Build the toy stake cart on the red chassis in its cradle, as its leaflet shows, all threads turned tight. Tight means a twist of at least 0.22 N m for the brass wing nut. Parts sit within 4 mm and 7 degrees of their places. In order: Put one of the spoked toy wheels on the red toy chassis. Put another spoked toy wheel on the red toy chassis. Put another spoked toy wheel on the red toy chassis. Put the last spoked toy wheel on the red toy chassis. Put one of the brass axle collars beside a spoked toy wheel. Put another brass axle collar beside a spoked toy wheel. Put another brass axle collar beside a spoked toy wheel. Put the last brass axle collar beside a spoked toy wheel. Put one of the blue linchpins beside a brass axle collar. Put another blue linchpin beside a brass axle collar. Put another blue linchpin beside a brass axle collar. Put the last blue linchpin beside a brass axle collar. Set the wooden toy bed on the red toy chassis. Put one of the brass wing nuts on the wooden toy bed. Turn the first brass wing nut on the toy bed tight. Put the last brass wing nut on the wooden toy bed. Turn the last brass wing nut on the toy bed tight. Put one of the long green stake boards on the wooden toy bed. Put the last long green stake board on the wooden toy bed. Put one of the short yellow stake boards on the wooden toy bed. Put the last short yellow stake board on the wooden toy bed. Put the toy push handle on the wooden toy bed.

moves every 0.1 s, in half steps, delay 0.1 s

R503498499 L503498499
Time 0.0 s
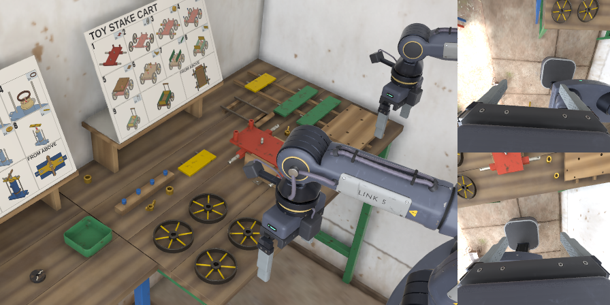C540 R611724549500600500568500573110e683650521 L535704421500600500568500574110e606650389

R503494499 L503494499
R501480498e500482500 L503480499e500482500
R501462498e500464500 L503464499e500464500
R501450498e500454500 L500450500e500454500
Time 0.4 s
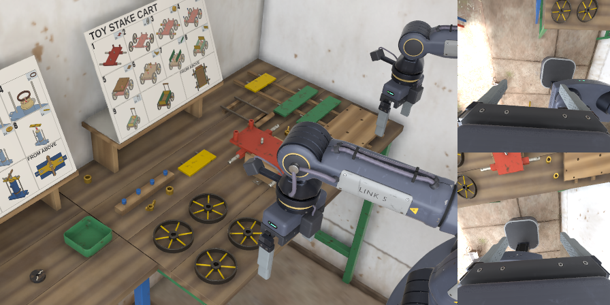C540 R611722549500600500568500573110e683650521 L535701421500600500568500574110e606649389

R503448499e501456498 L503448499e498456499
R502450501e501456498 L503450499e500456500
R502454501e500456500 L503454499e500456500
R503464499e499458502 L501464498e500458500
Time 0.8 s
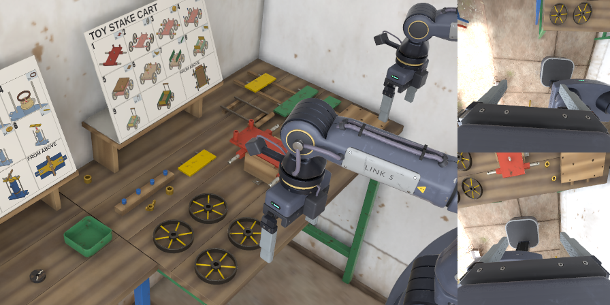C540 R611711549500600500568500574110e683640521 L535691421500600500568500574110e606639389

R503478499e499466502 L501476498e500464500
L503492499
hold
hold
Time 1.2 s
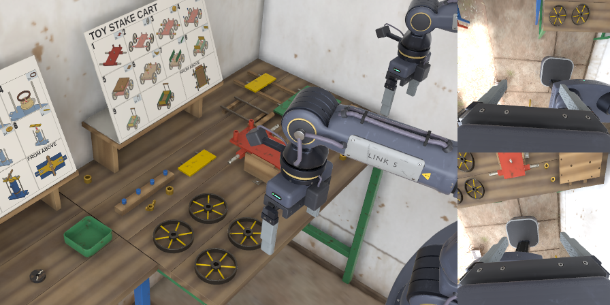C540 R611708549500600500568500573110e683633521 L535687421500600500568500574110e606633389

hold
hold
B503499502
B512496507
B523493513
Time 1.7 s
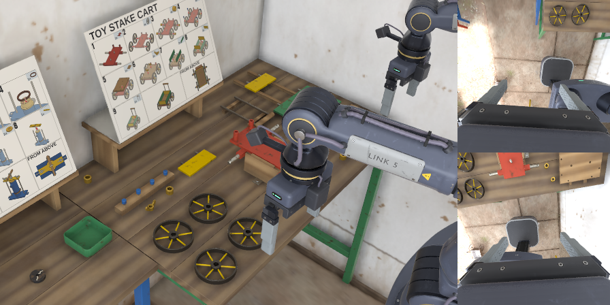C540 R611707549500600500568500574110e683634522 L535687421500600500568500574110e606633389

B535490519
B545487525
B555485531
B559483534
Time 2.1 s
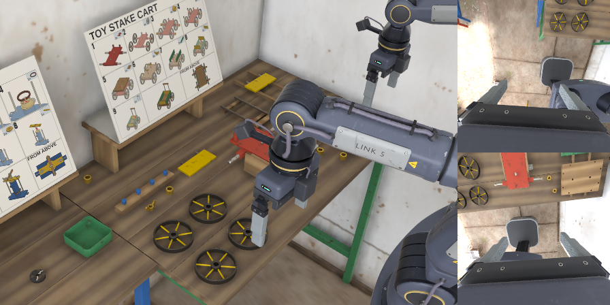C540 R599707558500600500564500577110e671633535 L530687427500600500564500577110e602633399

B564482536
L499500502 B565482537
B564483536
B560483534
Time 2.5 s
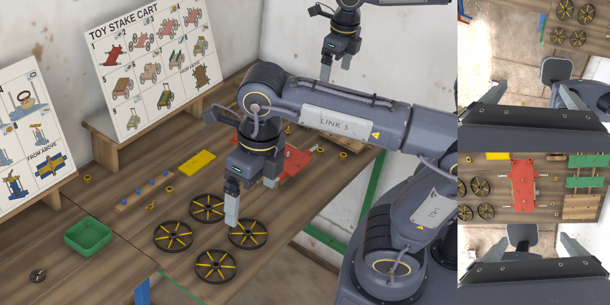C540 R572708576500600500556500583110e647633559 L517687438500600500555500583110e592633417

B554485531
B547487527
B537489521
B525492514
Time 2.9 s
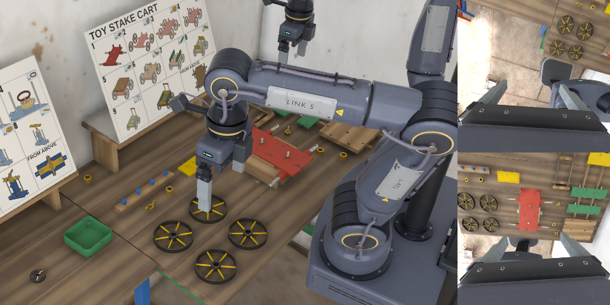C540 R547708588500600500548500588110e624633578 L505687446500600500548500588110e582633431

B513496507
hold
hold
hold
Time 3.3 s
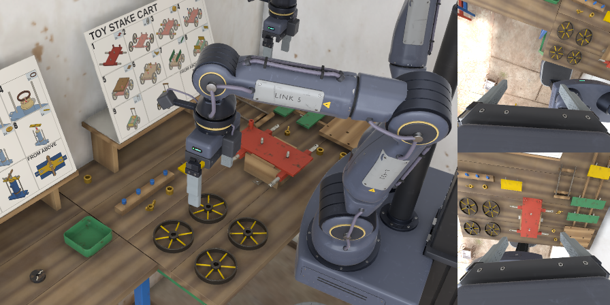C540 R540707591500600500545500589110e617633584 L502687448500600500545500589110e579633436

hold
hold
hold
hold
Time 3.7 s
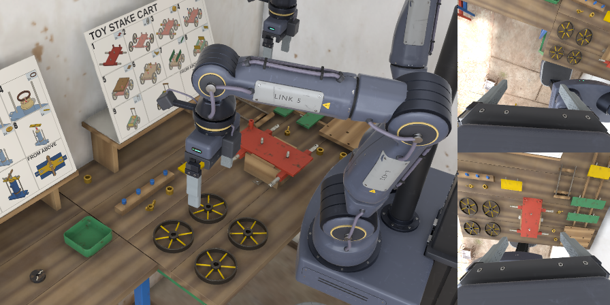C540 R540708591500600500545500589110e616634584 L501687448500600500545500589110e578633436

L504518508496508499500
L507542517492518497500
L507570528489530496500
L509586535485538495500
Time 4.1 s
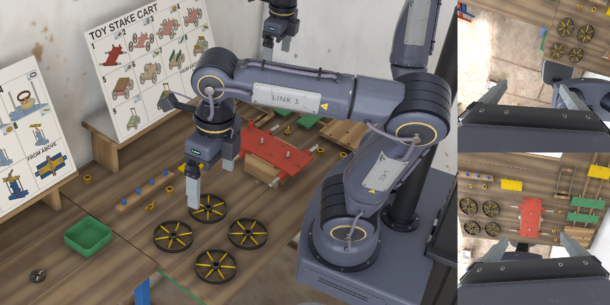C540 R540708591500600500545500589110e616633584 L502691450501600497550502586110e578633436

L508596537483542494500
L509600541483544494500
L509602541483544494500
L509600541483544494500
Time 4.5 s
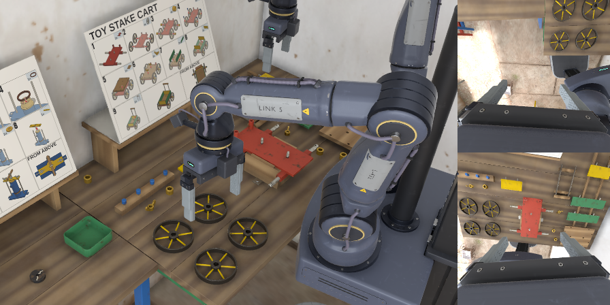C540 R540708591500600500545500589110e617633584 L503711457503599485573508567110e570633435

L509598541483544494500
L509600541483546494500
L507600541483544494500
L507600541483544494500
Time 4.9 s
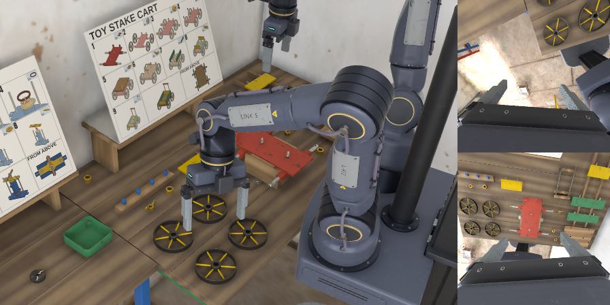C540 R540708591500600500545500589110e617633584 L504733466501596471592511539110e553633439

L507598541483544494500
L506600542483546494500
L506598542485544495500
L506600542485544495500
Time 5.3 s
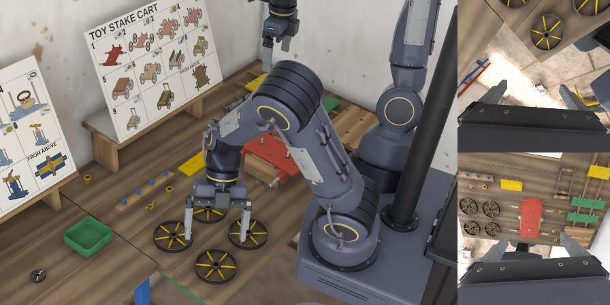C540 R540708591500600500545500589110e617633584 L505754475494591460599509506110e528640452

L505596540482542496500
L505592540484542497500e423586604
L504576535487534495500
L504558525491526497500
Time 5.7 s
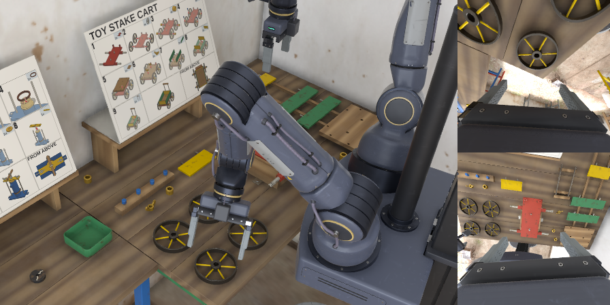C540 R540708591500600500545500589110e617633584 L506775484483586452596504474110e508656474

L503538516494518498500
L501522509496512499500
L501508504
hold
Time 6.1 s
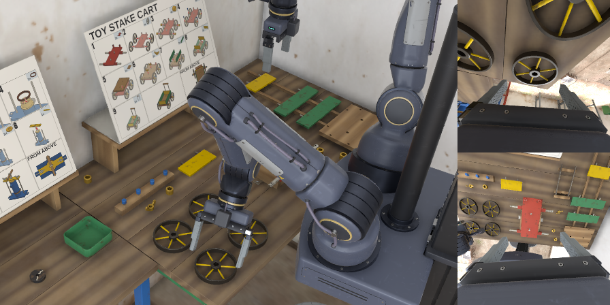C540 R540708591500600500545500589110e617634584 L506784488478584450592500460110e503666484

hold
L501500498
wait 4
L503498499
hold
L503498499
hold
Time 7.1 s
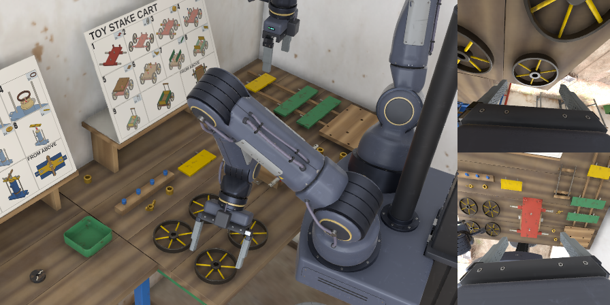C540 R540708591500600500545500589110e617634584 L507784488478584450591500460110e503666485

L501498498
hold
L501500498
L503506499
L503516499
L501524496
L501528496
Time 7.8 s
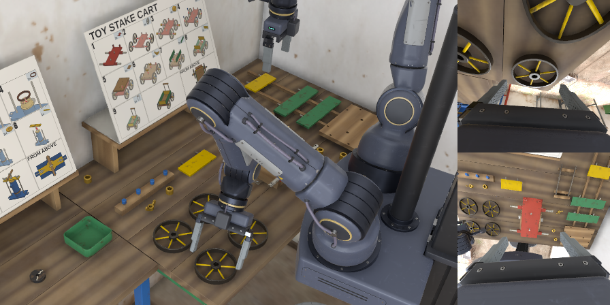C540 R540708591500600500545500589110e617634584 L507786488478584450591500460110e502667486

L503526497
L503522499
L501512498
L501506498503500499460
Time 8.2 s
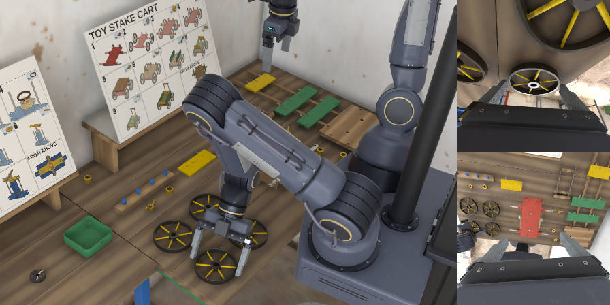C540 R540708591500600500545500589110e617634584 L507791488478584450591500460110e500672488

L501502498503500499460
L503500499500500500460
hold
L502498501500500500460
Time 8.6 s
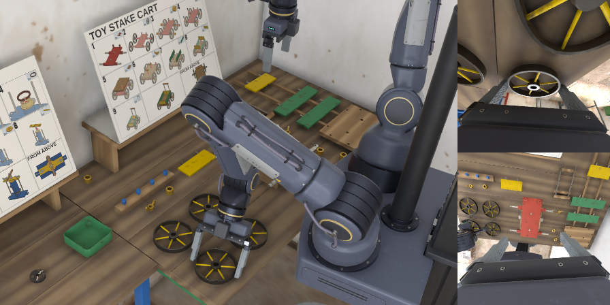C540 R540708591500600500545500589110e617634584 L507792487478584450592500460102e500673488

L500498500500500500490
L501496498500500500490
L501486498500500500490
L504472501503500499500
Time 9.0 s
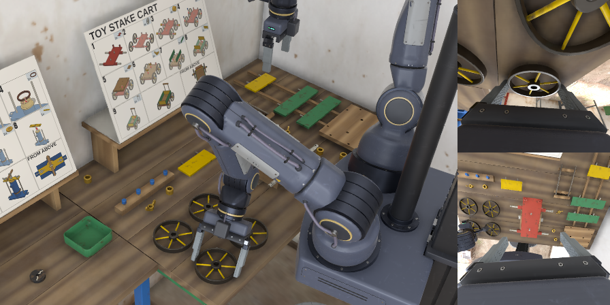C540 R540708591500600500545500589110e617634584 L507792487478584450592500460103e500673488

L509452518513502494500
L517438536527504484500
L528434559543506475500
L538444573552508467500
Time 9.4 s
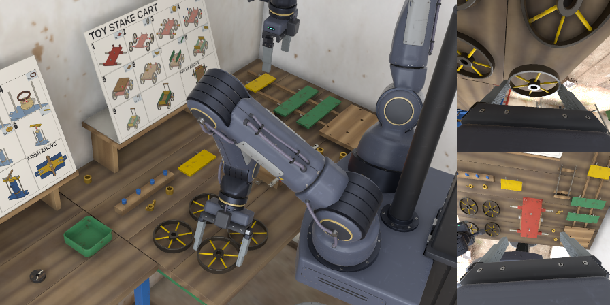C540 R540708591500600500545500589110e617634584 L508783491482590459591499458103e504663479

L542456585559508464500e514476393
L544470587559508464500e498504404
L545480588559510464500e482530417
L549484591561510464500e468554423
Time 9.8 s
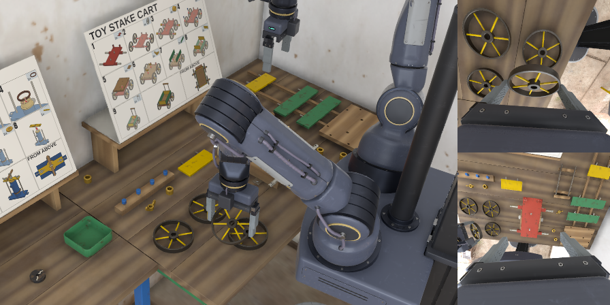C540 R540708591500600500545500589110e617633584 L517774508505600497587494452103e507656459

L551488590561508464500
L551490590562508462500
L552498588562508462500
L551506584559508466500
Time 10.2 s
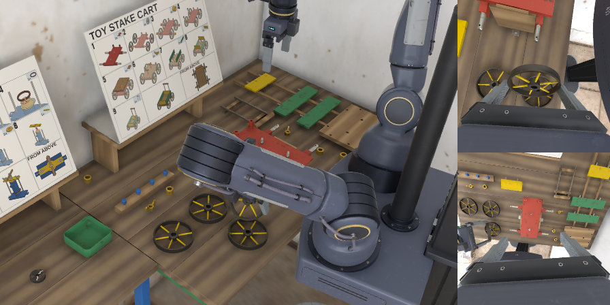C540 R540708591500600500545500589110e617633584 L527772527531588537582495443103e499672444

L545510571550506471500
L536508555538504477500
L525506536527502484500
L517504523516502491500
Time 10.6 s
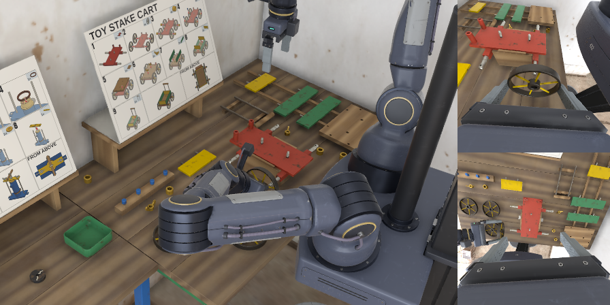C540 R540708591500600500545500589110e617633584 L535773541549561562578499438103e491704436

L509500510508500496500
hold
L503498499501500498500
hold
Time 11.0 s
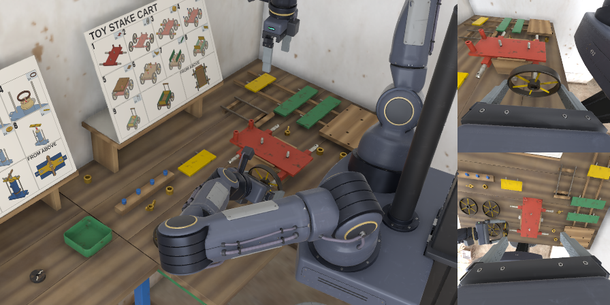C540 R540708591500600500545500589110e617633584 L537774544552554566578501438103e491713435

hold
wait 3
L502500501
hold
hold
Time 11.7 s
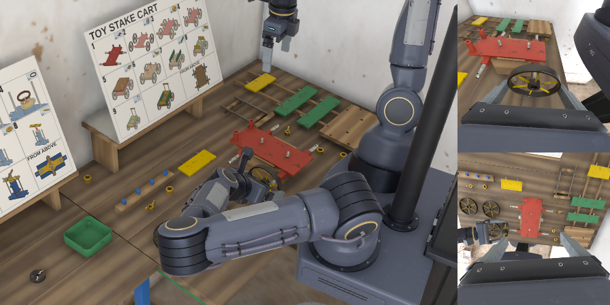C540 R540708591500600500545500589110e617633584 L537774544553554566578500437103e491714435

hold
L504506499
L506516502
L508526503
L509530503
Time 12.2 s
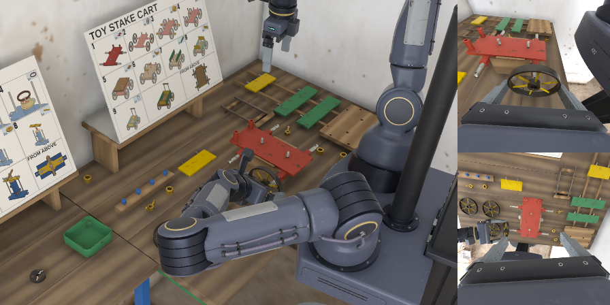C540 R540708591500600500545500589110e617633584 L538776545553554566578500437103e491715435

L512522508499500502500
L512510513
L516502516
L519500519
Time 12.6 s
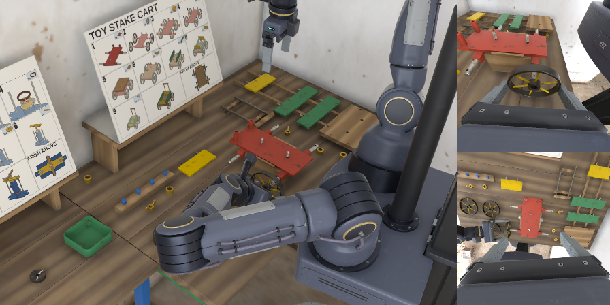C540 R540708591500600500545500589110e617633584 L540781547552555565578500437103e490717439

L523498525
L525498530
L524500528
L520500522
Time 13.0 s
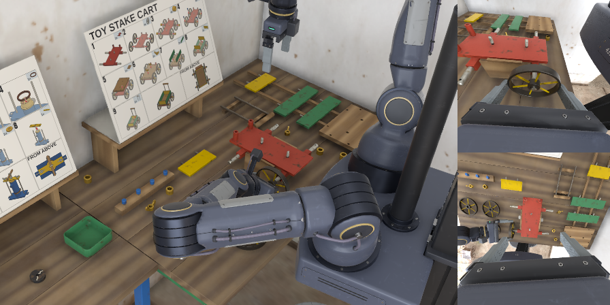C540 R540708591500600500545500589110e617633584 L544781552552555565578500437103e487715448

L512500513
L508500507
L505500504
hold
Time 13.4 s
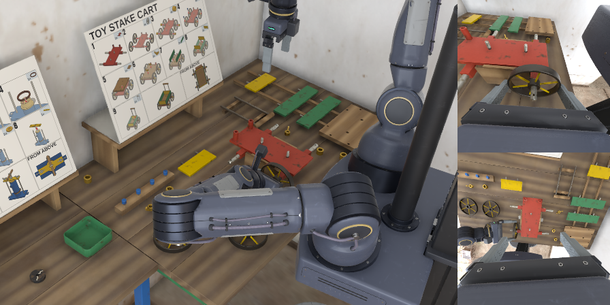C540 R540708591500600500545500589110e617633584 L547781555552554566578500437103e487714453

L502500501
hold
hold
L502500501500500500510
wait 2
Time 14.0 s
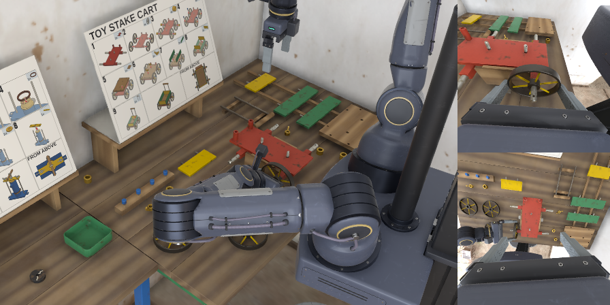C540 R540708591500600500545500589110e617633584 L547781555552554566578500437103e486714454

hold
hold
hold
R501508490501494498500 L498494493
R500522477504482495500 L493488485
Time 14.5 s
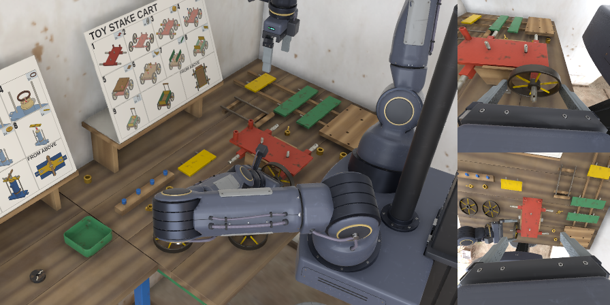C540 R540708591500600500545500589110e617633584 L547781556552554565578500437110e486714454

R496542456507466492500 L480478472497498501500
R493560440508452488500 L466472458493494502500
R493572430510444484500 L452468443487488502500
R492578425512440483500 L438468429475478504500
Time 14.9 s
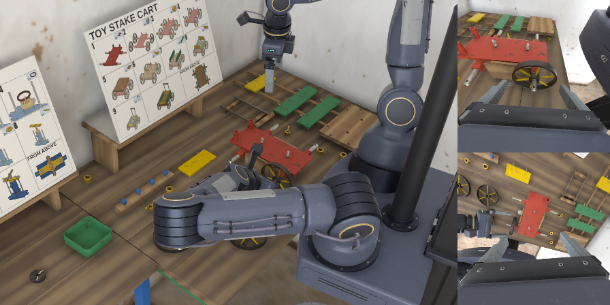C540 R539718581507600506519493598110e611634585 L541776549550557565580499440110e488710447

R492578425512438483500 L432470421468472506500
R493580423512436483500 L429472418466470507500
R490580425512438483500 L429474418465470504500e556388460
R490578426512438485500 L430472420464468506500e561396471
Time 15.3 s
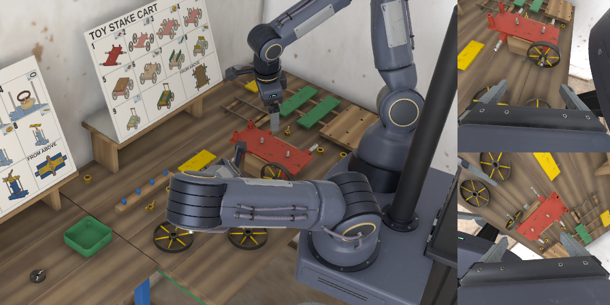C540 R537735566514597520472484595110e592637584 L527770532535573559591491459110e495685435

R490578426510438484500 L431470419464468506500e565402478
R489578424510438482500 L430470416464468506500e568408488
R488578426512440483500 L430472416466470507500
R489580424512438485500 L428470415464470506500
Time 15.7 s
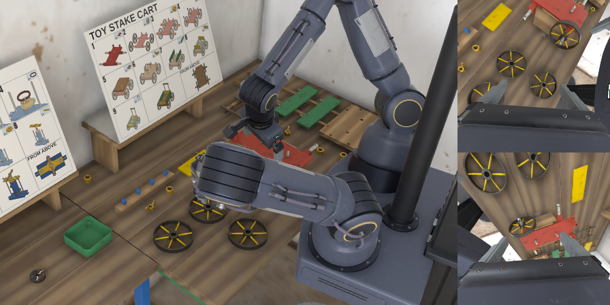C540 R534752550514593535432483571110e569645575 L512764515519588544598487484110e509665430

R486578425510438484500 L430468416464468506500
R486578425510436482500 L431468414464468506500
R484578424510438482500 L432468415464470506500
R485576427510440484500 L436468418466470507500
